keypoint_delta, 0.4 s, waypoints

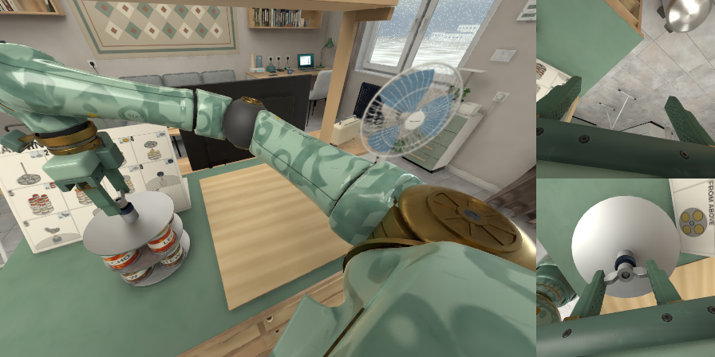R -307 266 263, 0 100 0, -29 0 96, 53. L -459 180 -125, -33 90 27, -61 1 -79, 110. Base. Head -52 39. Camera 489, 0 63 78, 100 0 0

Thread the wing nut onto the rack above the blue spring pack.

R499502499490499511512499490 L500500500500500500501501500 B500500500
